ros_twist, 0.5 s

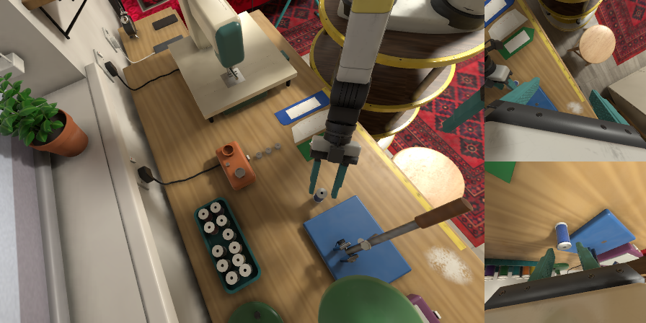R 735 -134 69, 70 6 -71, -9 100 0, 48. L 606 99 272, 0 0 -100, 0 100 0, 110. Camera 948 -224 686, -35 -22 -91, -32 94 -11

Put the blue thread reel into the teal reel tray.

right_twist: {linear: {x: 0.002, y: 0.000, z: -0.014}, angular: {x: 0.00, y: 0.00, z: 0.00}}
right_gripper: {position: 0.048}
left_twist: {linear: {x: 0.000, y: 0.000, z: 0.000}, angular: {x: 0.00, y: 0.00, z: 0.00}}
left_gripper: {position: 0.110}
